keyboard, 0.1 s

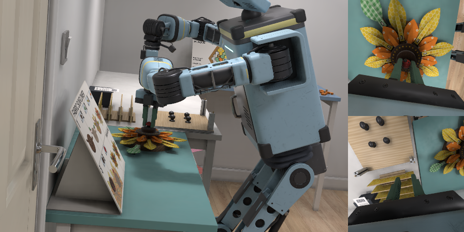R -62 385 2326, 0 100 0, 7 0 -100, 28. L -38 506 2033, 0 100 1, 95 0 -31, 21. Base. Camera 587, 2 22 97, 99 -11 0

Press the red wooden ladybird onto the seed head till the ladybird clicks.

L> z27
